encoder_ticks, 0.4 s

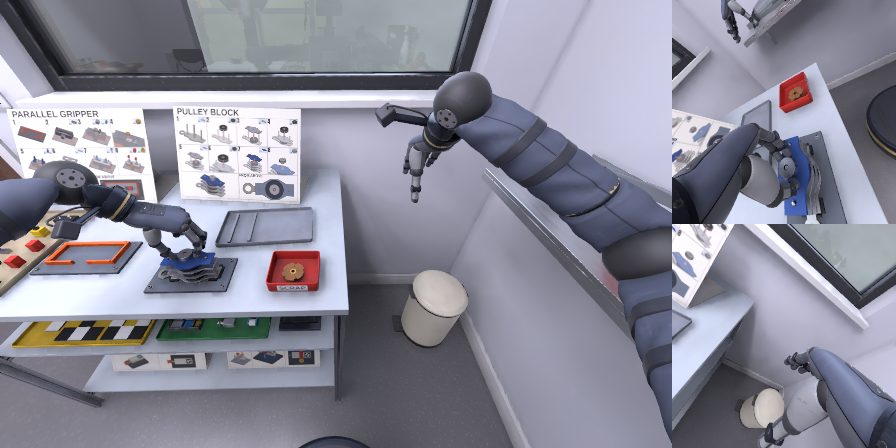R joints 87 29 -63 92 -124 95 -126, 619 -112 203, 0 0 -100, 100 0 0, 96, tips 15 -12 123, 21 106 124, 4 106 125, -13 107 122, -28 104 102. L joints 84 84 -82 100 118 -68 -53, 457 389 84, -1 1 -100, -45 90 1, 31, tips 16 -24 125, 24 -70 125, 6 -70 125, -10 -40 62, -21 -39 56. Torso joints 633. Base. Camera 134 9 492, 74 8 -66, 11 -99 0
3037,2374,1328,3099,634,3132,612,96,15,-12,123,21,106,124,4,106,125,-13,107,122,-28,104,102,3006,3009,1109,3188,3392,1270,1447,31,16,-24,125,24,-70,125,6,-70,125,-10,-40,62,-21,-39,56,633,0,0,2048

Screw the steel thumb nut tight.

3037,2374,1327,3100,633,3132,613,96,15,-12,123,21,106,124,4,106,125,-13,107,122,-28,104,102,2979,3099,1128,3391,3042,1437,2114,32,16,-23,125,24,-70,125,6,-70,125,-10,-40,65,-21,-39,59,633,0,0,2048
